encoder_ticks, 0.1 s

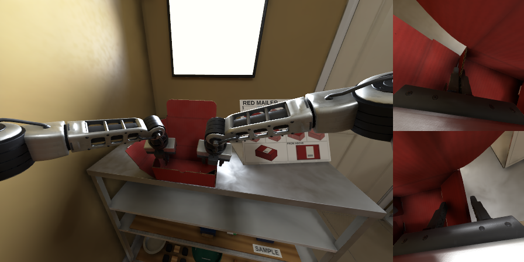R joints 112 19 -120 94 -100 61 90, 548 -76 921, 48 -5 -88, -19 -98 -5, 55. L joints 97 26 -103 80 -105 64 56, 607 120 902, 46 -2 -89, -5 -100 0, 2. Torso joints 350. Base. Camera 129 -2 1256, 90 -2 -43, -3 -100 0
3328,2263,682,3113,914,2747,3075,55,3146,2348,872,2956,854,2779,2690,2,350,0,0,2048

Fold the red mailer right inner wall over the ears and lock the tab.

3309,2256,665,3097,919,2756,3059,52,3143,2344,871,2945,858,2781,2687,0,348,0,0,2048
